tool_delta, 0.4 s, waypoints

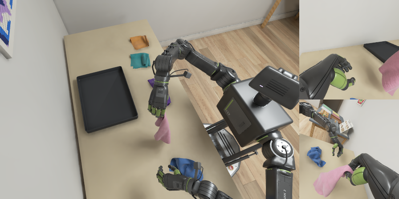R 56 731 379, -1 99 -14, -17 -14 -98, 0, tips 16 44 122, 20 58 125, 4 58 124, -13 54 122, -28 56 109. L 81 907 172, -21 74 64, 97 7 23, 26, tips 15 -26 124, 21 -68 125, 4 -67 125, -12 -68 121, -28 -70 109. Base. Camera 1835, 0 85 52, 100 0 0

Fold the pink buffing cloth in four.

R507491499503504468500t501509496i500492497m500498499r500501500l500500500 L502493502485501517499t500500500i500501501m500500500r500500500l500500500 B500500500
